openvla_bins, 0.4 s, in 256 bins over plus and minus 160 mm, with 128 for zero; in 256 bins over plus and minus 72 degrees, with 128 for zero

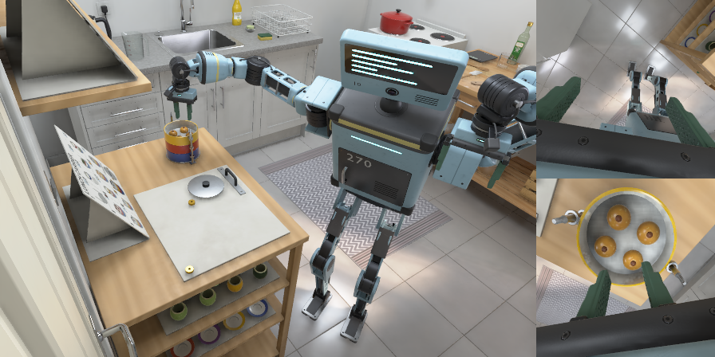R -351 -260 1585, -6 79 61, -98 -17 12, 41. L 481 -12 930, -6 79 61, -85 -37 39, 110. Base. Camera 970, 6 -79 -62

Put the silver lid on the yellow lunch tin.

159 156 68 128 129 129 95 128 128 128 128 128 128 255 128 128 128
